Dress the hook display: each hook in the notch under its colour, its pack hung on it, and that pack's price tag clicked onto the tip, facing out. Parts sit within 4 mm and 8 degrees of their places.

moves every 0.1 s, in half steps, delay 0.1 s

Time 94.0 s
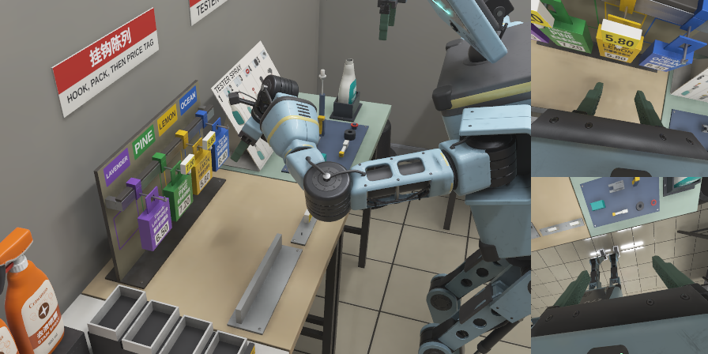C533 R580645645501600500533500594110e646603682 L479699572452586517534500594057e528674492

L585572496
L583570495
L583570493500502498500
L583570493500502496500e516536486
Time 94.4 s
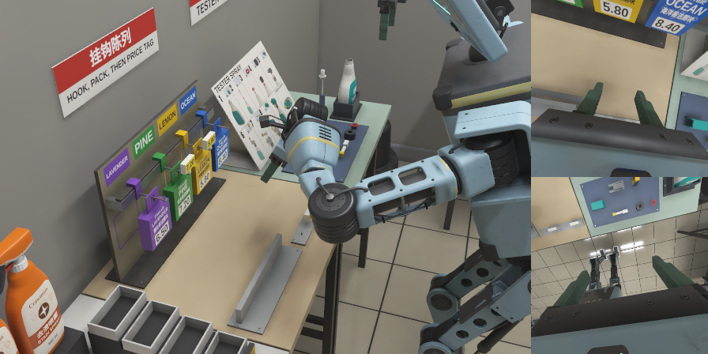C533 R580645645501600500533500594110e646602682 L498715570453587516534500594057e532684487

L583570495
L583568495498500498500
L579566495
L563552495500500498500
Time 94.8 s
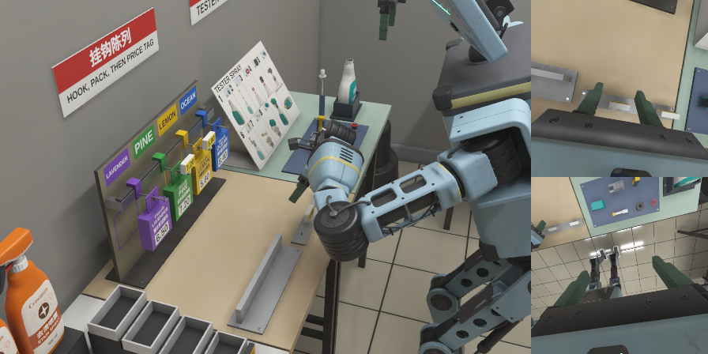C533 R580645645501600500533500594110e646603682 L517730569455588517534500594057e536693484

L543536497500500498500
L520518498
hold
hold
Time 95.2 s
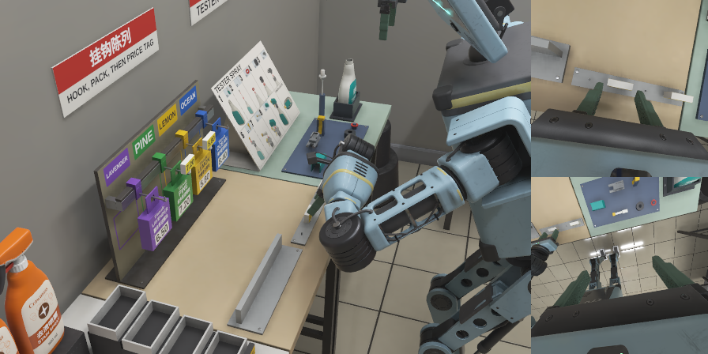C533 R580645645501600500533500594110e646603682 L527738569456588516534500594057e539699484

L491514505
L485528508498500500500
L485532508e501504506
L485528506e502502502
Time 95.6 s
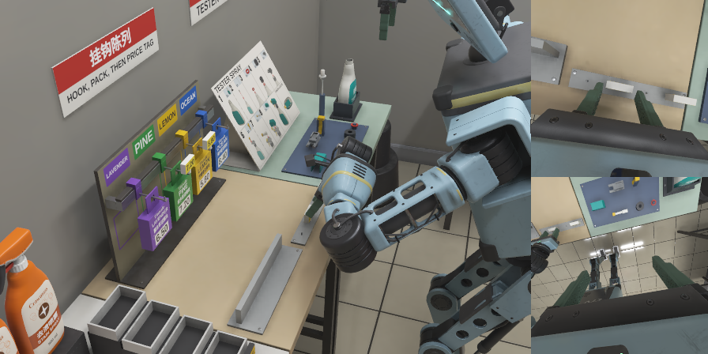C533 R580645645501600500533500594110e646603682 L525741569456588516534500594057e539700485

L490518503e502502500
hold
hold
hold
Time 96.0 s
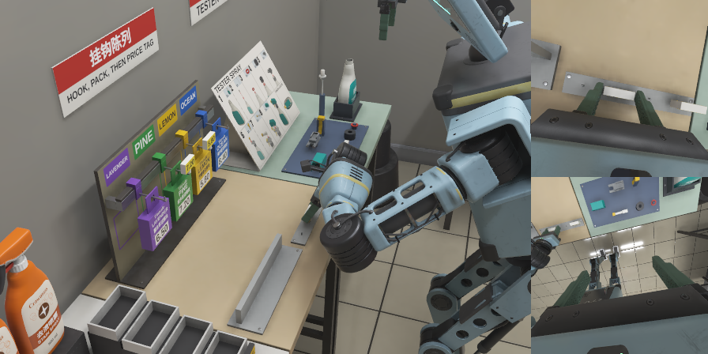C533 R580645645501600500533500594110e646602682 L523746570456588516534501594057e539700485

L500500500500500500460
L500500500500500500460
L500500500500500500460
L500500500500500500490
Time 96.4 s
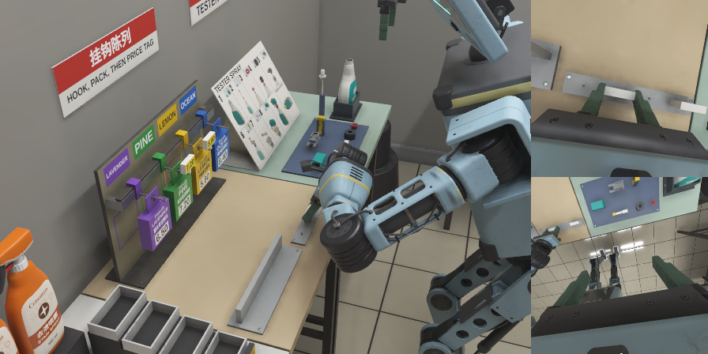C533 R580645645501600500533500594110e646602682 L523745570456588516534501594049e539700485

L500490500500500500490
L500474500500500500490
L498454500
L496434502
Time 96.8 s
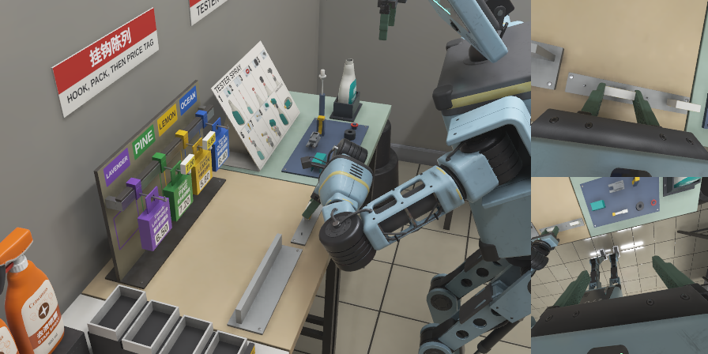C533 R580645645501600500533500594110e646602682 L523742570456588516534500594049e539699486

L483424510500500502500
L461420522e475458527
L444424532e474452535
L435430539e477456540
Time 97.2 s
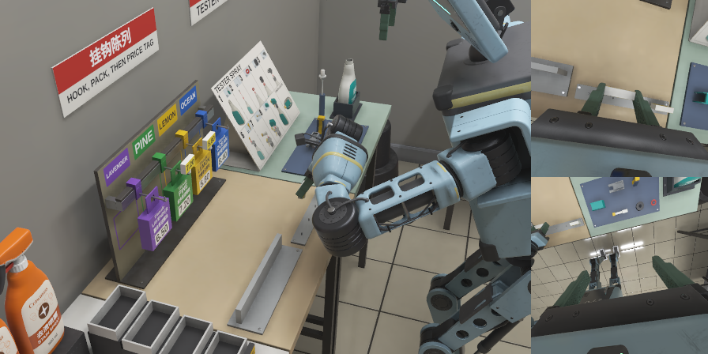C533 R580645645501600500533500594110e646602682 L517725574455588516534501594049e535692489

L433434543502500502500e481460544
L431434542e483458544
L431432540
R500500500 L431432540502500502500
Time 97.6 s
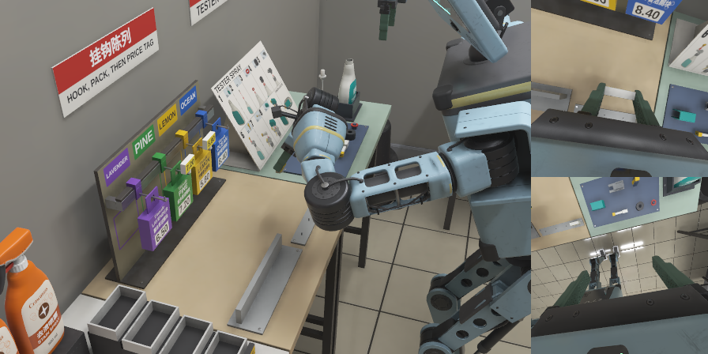C533 R580645645501600500533500594110e646602682 L502710583455588516534500594049e530683498

L431436542
L431434542500500504500
L431434542
L431434542
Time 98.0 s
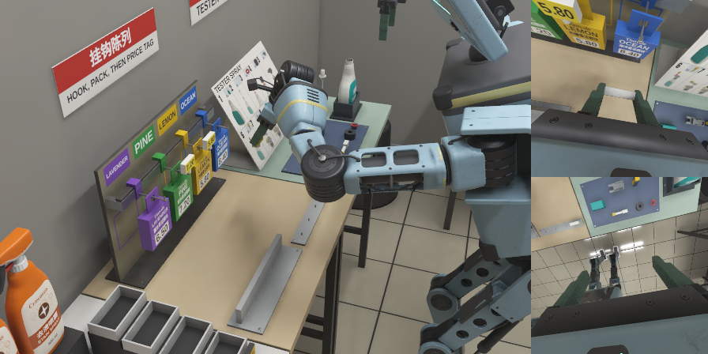C533 R580645645501600500533500594110e646602682 L486695592453587516534501594049e528673510

L433438541502500502500
L437448537
L446470530
L462500520502498504500
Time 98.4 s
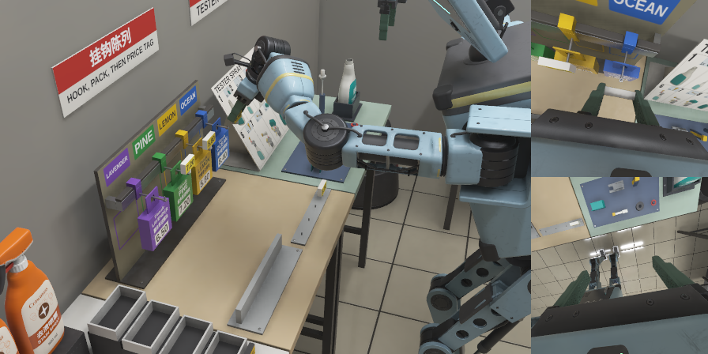C533 R580645645501600500533500594110e646602682 L471683601453587517534500594049e530660527

L477516509
L488514503
L496506502
hold
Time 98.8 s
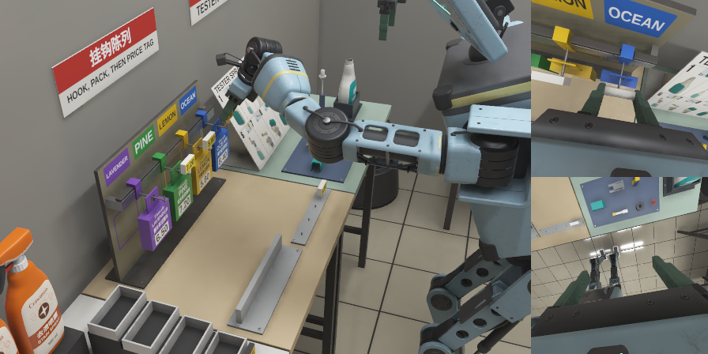C533 R580645645501600500533500594110e646602682 L468685602451586517533501594049e531660529

hold
hold
hold
L500502500502500498500
L500504500
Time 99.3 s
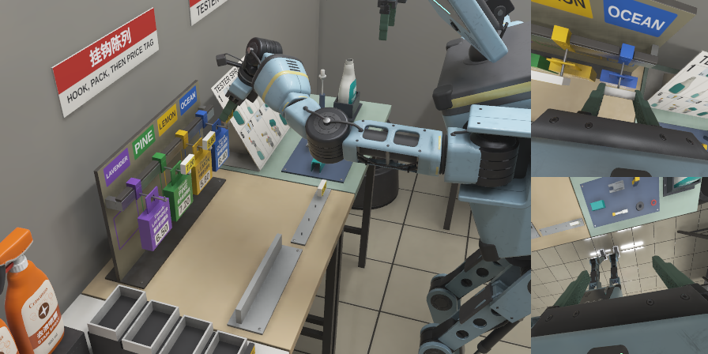C533 R580645645501600500533500594110e646602682 L468685602452586517533500594049e531661529

L500508500
L500512502
L498516502e498502496
L498516500
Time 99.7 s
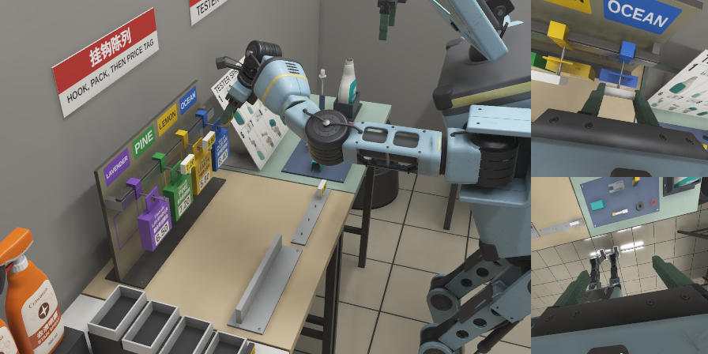C533 R580645645501600500533500594110e646602682 L468687602452586517533499594049e531662529

L498514498
L500518500
L498522500500498498500
L498528500
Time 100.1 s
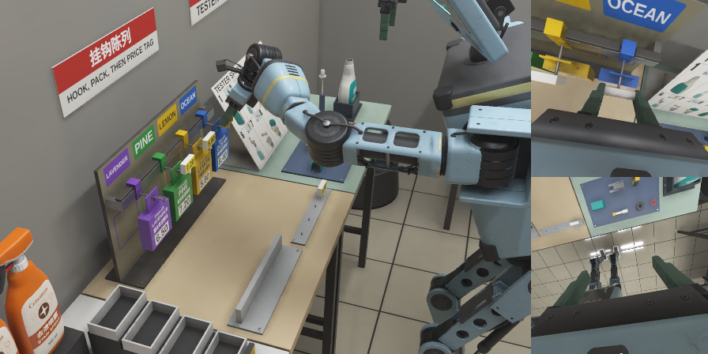C533 R581644645500600500533500594110e646603682 L468689602452586518533499594049e530662528

L498530500
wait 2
L498524500
L498518500
L498512500
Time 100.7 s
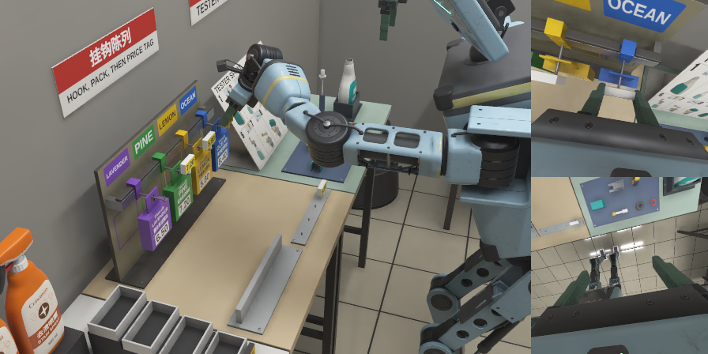C533 R581645645501600500533500594110e646603682 L468689602451585518533499594049e530662528

L500506500500500498510
L500506500500500498508
hold
hold
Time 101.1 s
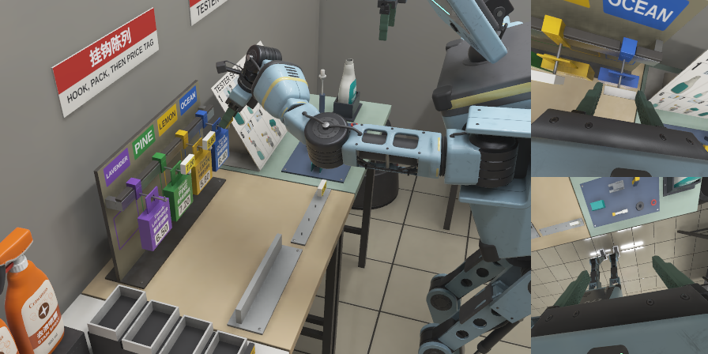C533 R580645645501600500533500594110e646603682 L467690602452586518533499594057e530663528

L502496498
L509484495
L521476492
L541496495498500500500
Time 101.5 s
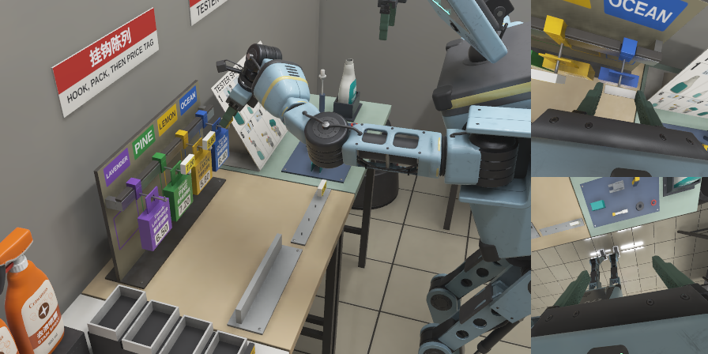C533 R580645645501600500533500594110e646603682 L468688602452586518533499594057e530662527

L559526495
L571550496
L581564497500500498500e497546470
L585570498e501546474
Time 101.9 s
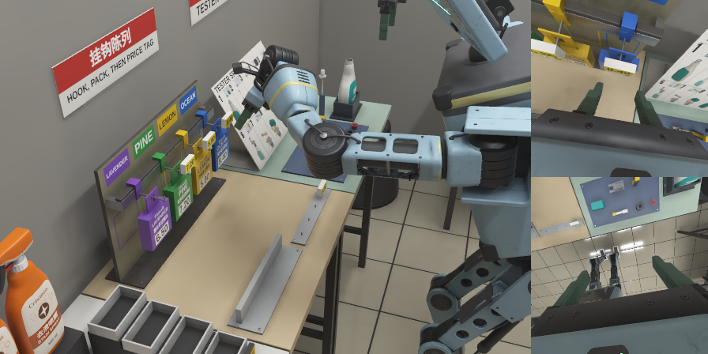C533 R580645645501600500533500594110e646603682 L480692601452586517533499594057e529668522

L585570498498500498500e504546480
L587570498
L585570498498500496500
L585570498
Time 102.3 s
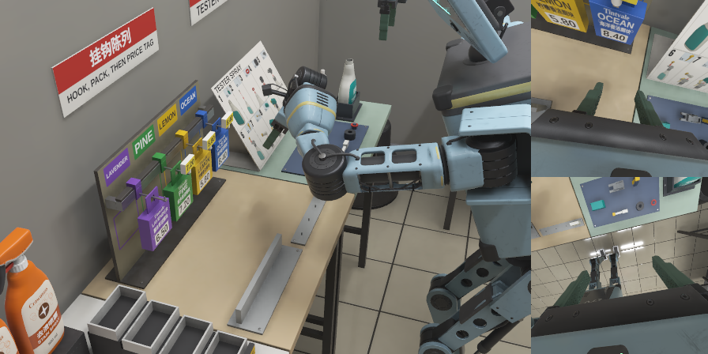C533 R580645645501600500533500594110e646603682 L502709600453587517533499594057e530681516

L585570498498502498500
L585568498
L585568500e518542504
L585570500498500498500e519542506
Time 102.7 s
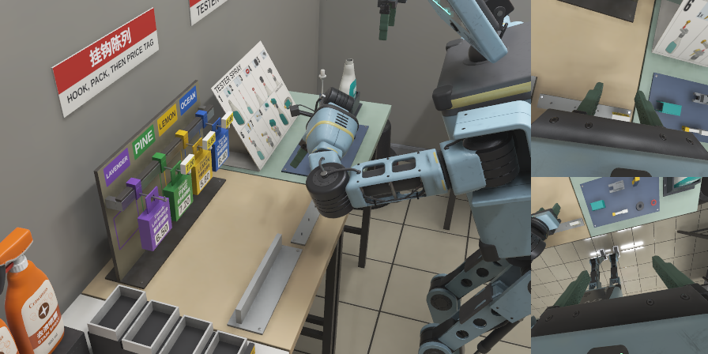C533 R580645645501600500533500594110e646603682 L518722600454587517534500594057e533689516

L581566499e521542508
L564552499
L542534499500500498500
L522518499
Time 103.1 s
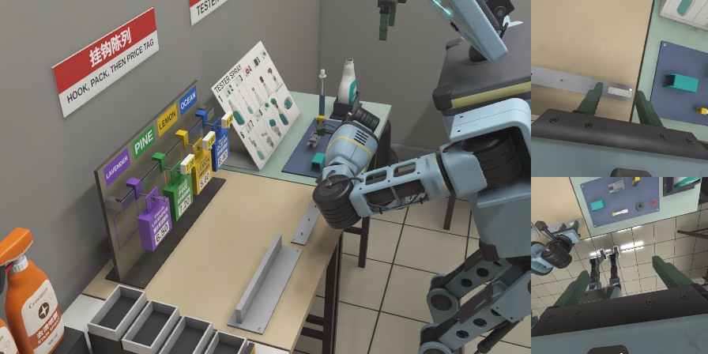C533 R580645645501600500533500594110e646602682 L536737600455588516534500594057e538699518

hold
hold
hold
L492514503498500500500
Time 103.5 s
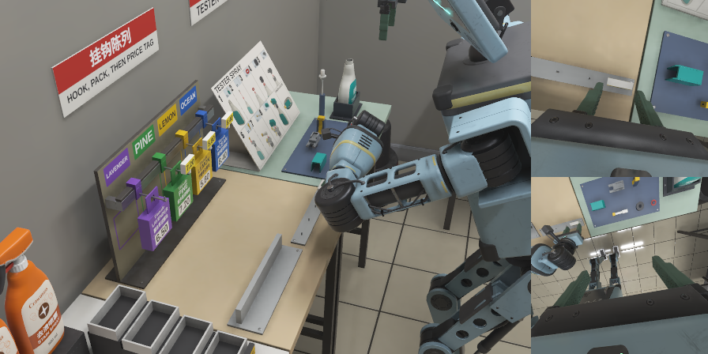C533 R580645645501600500533500594110e646602682 L538738600456588516534500594057e539700518

L483528506
L483534508
L485530506
L492518503
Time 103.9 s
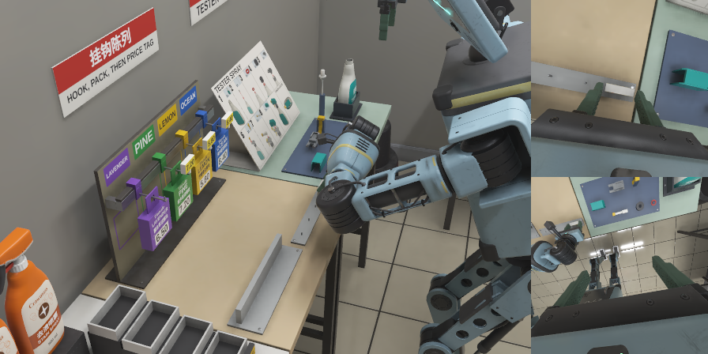C533 R580645645501600500533500594110e646602682 L535744601456588515534501594057e539701519

hold
hold
L500500500500500500460
L500500500500500500460
L500500500500500500460
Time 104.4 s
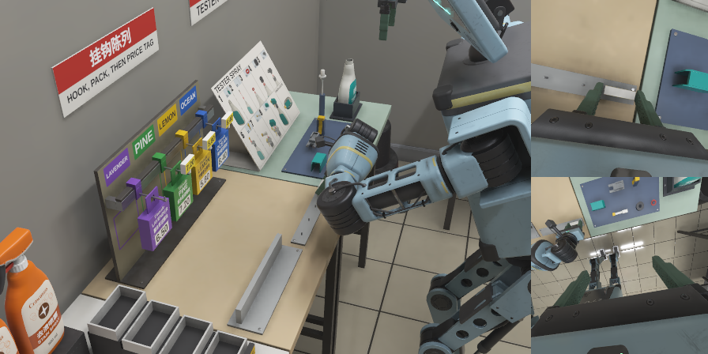C533 R580645645501600500533500594110e646602682 L534746601456588515534501594054e540702518

L500500500500500500490
L500496500500500500490
L500480500500500500490
L498460500
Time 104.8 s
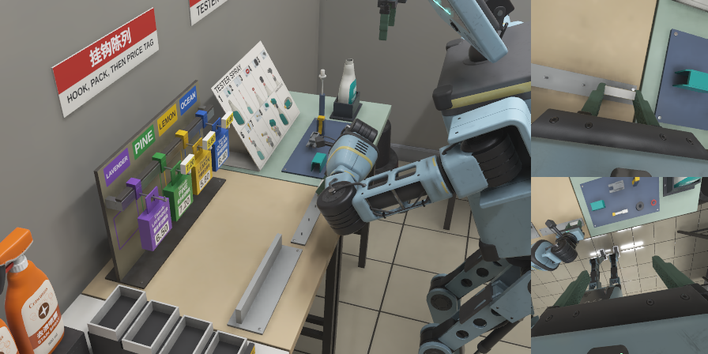C533 R580645645501600500533500594110e646602682 L534745601456588515534501594049e540701518

L494438495e484468502
L487426488500500502500e478460496
L463430468
L440442445
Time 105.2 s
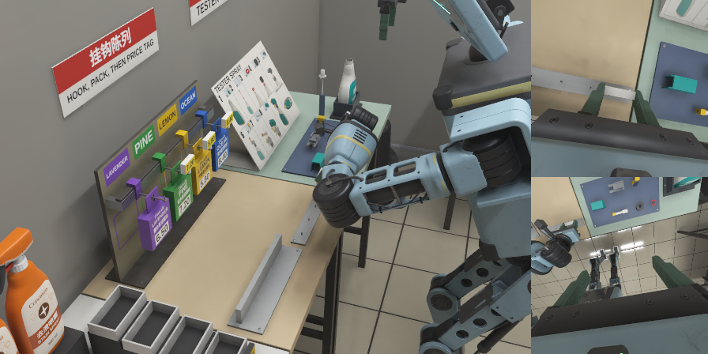C533 R580645645501600500533500594110e646602682 L533733600455588516534500594049e537696518

L427452433
L423458431
L423460431500500502500e487466424
L423460431e490464426
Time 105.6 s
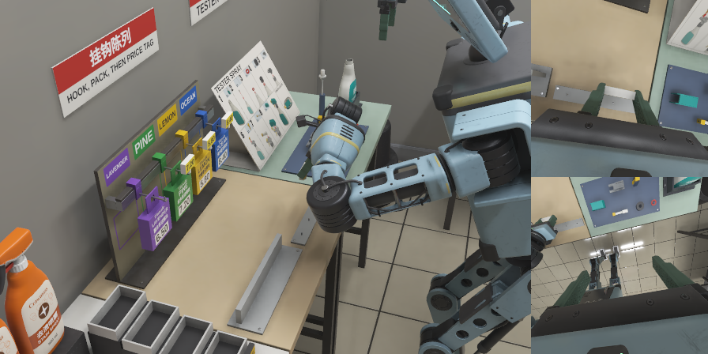C533 R580645645501600500533500594110e646602682 L518721587455588516534500594049e532689504

L423460433e496468429
L423460431e500470434
L423460431e503470438
L423460431500498502500e504472444
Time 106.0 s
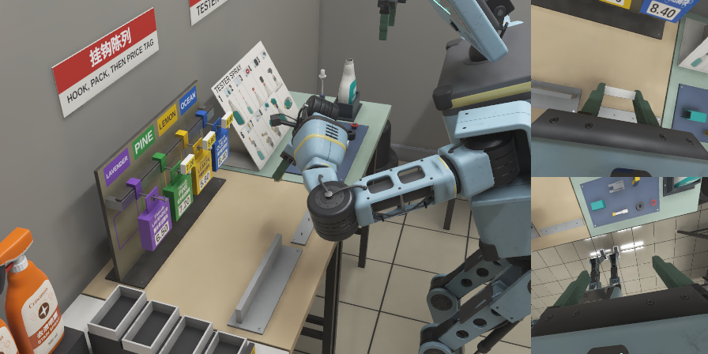C533 R580645645501600500533500594110e646602682 L501712571455588516534501594049e531682488

L423458433e506472448
L425460431500500502500
L423456433
L423460431
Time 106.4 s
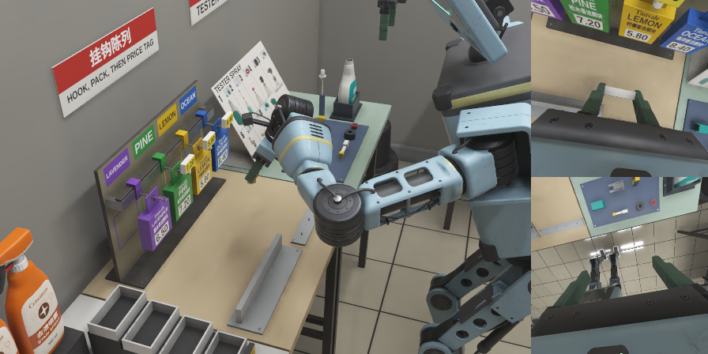C533 R580645645501600500533500594110e646603682 L484703556453587516534501594049e532676477

L423460431
L423460431502500502500
L423458433
L423458431
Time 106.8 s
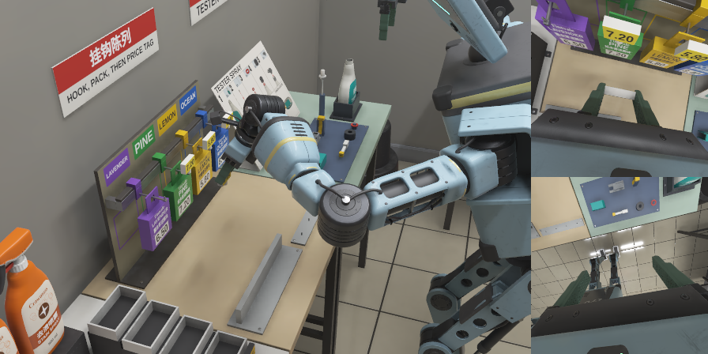C533 R580645645501600500533500594110e646603682 L467694540453587517534500594049e534671471

L423460433e496468502
L423460433
L427464435500498502500
L434474444
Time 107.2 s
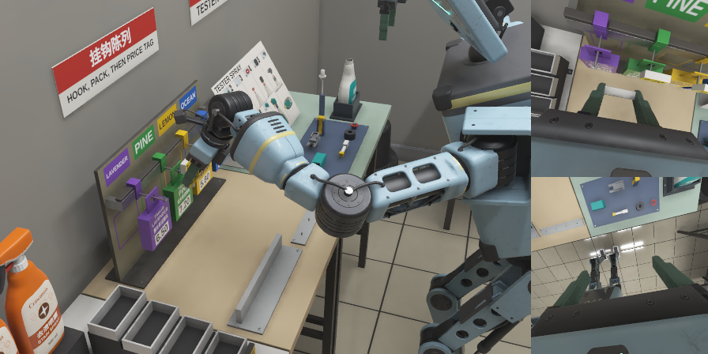C533 R580645645501600500533500594110e646603682 L450685525453587517534500594049e533665471

L447496468
L465518488500500502500
L482520500
L494510501
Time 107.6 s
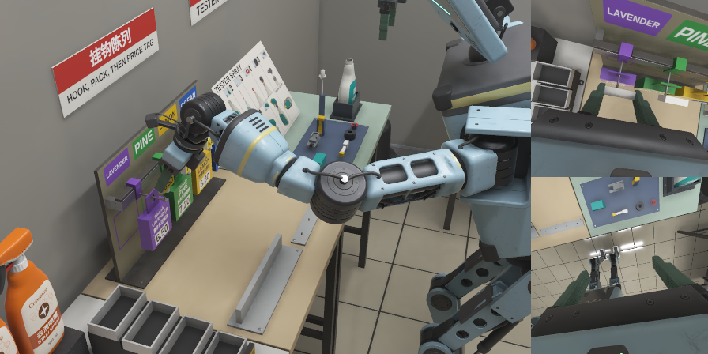C533 R580645645501600500533500594110e646603682 L438685517452586517533500594049e531662477

hold
L500502502
hold
hold
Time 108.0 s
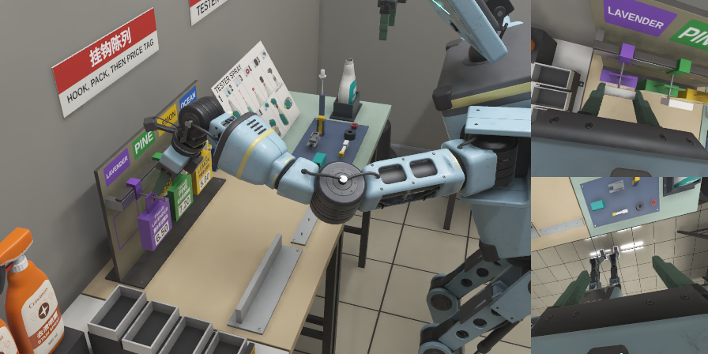C533 R580645645501600500533500594110e646603682 L438685517452586517533500594049e530663477

hold
L502502502
L500508502
L498514500
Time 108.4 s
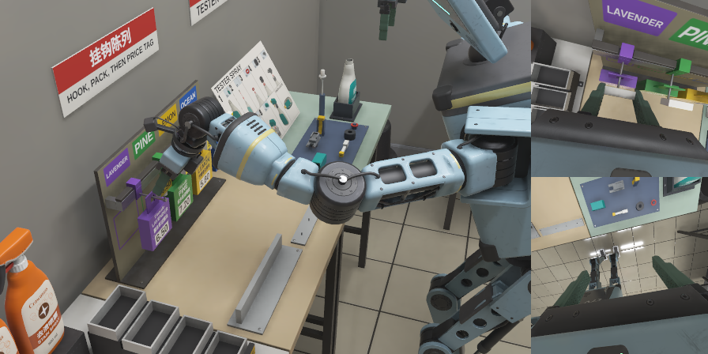C533 R580645645501600500533500594110e646603682 L438686517452586517533500594049e530663477

L500516500
L500516500
L498518500
L498516500
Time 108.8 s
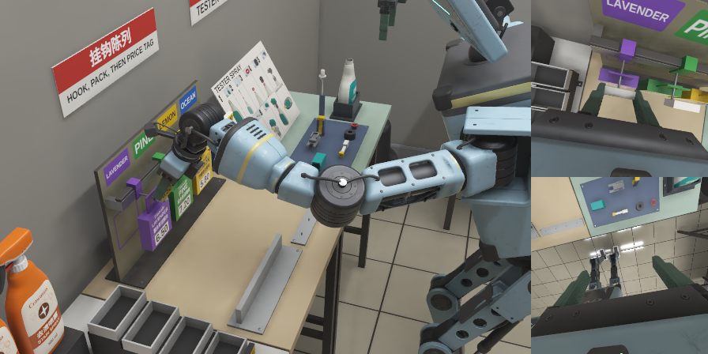C533 R580645645501600500533500594110e646603682 L438689517452586517533500594049e531664477

L498520500
L498524500
L498524500
hold
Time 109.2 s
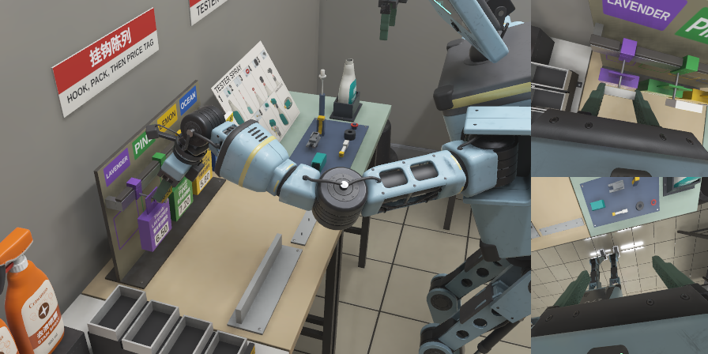C533 R581645645500600500533500594110e646603682 L438690517450585517533500594049e531665476

L498522500
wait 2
L498516500
L498510500
L498504500
L498500500498500498510
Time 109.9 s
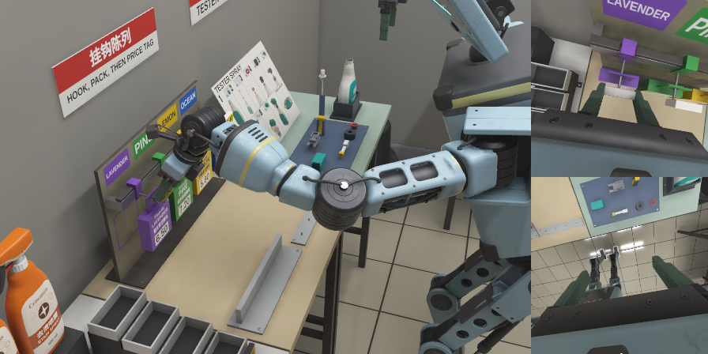C533 R581645645501600500533500594110e646603682 L438689517451585517534500594049e531665476

L500500500500500498508
hold
hold
L502496500
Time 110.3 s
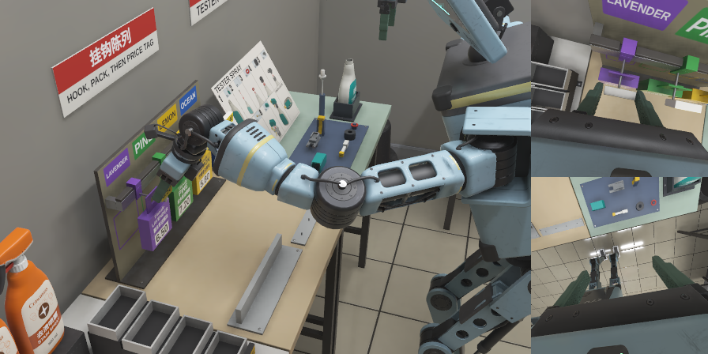C533 R580645645501600500533500594110e646603682 L438689517452586517534500594057e531665477

L508484497
L521470488500500500523
L546464471e520490446
L568466455e533492421
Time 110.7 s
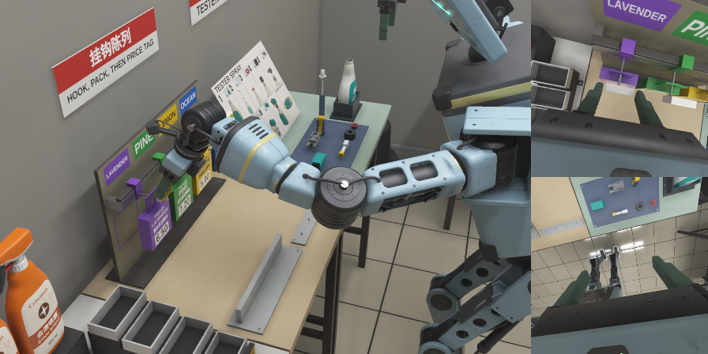C533 R580645645501600500533500594110e646603682 L440686516452586517534500594059e531664474

L579470443
L583474439
L581474441
L579476445
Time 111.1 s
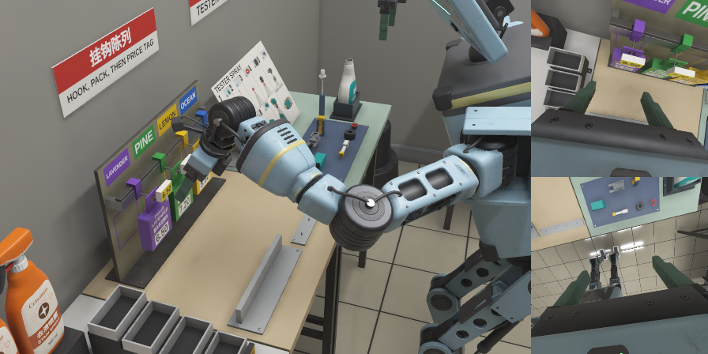C533 R580645645501600500533500594110e646603682 L458678503451586517533500594080e544663452

L564482455
L542488471498500500500
L520494486
hold
